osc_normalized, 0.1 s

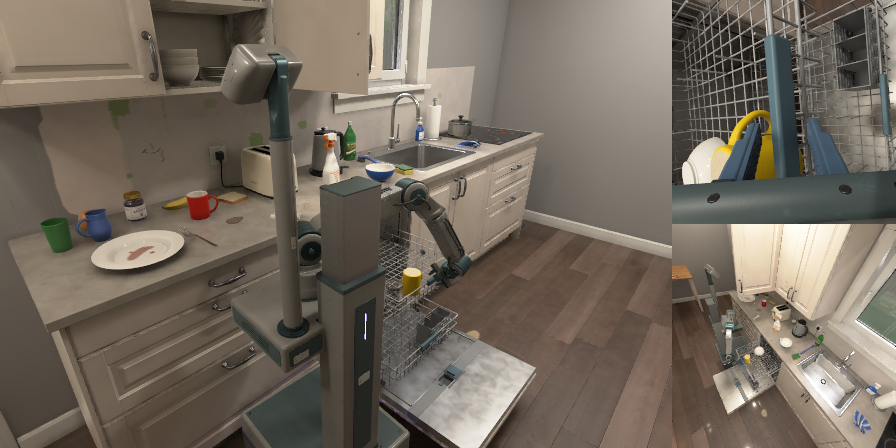R -31 -594 644, 64 -33 -69, -75 -5 -66, 41. Base. Camera -805 620 1508, 69 -60 -40, -66 -75 -1

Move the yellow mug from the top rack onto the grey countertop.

[-0.059, 0.033, 0.063, 0.006, 0.011, 0.009, 0.25, 0.000, 0.000, 0.000]
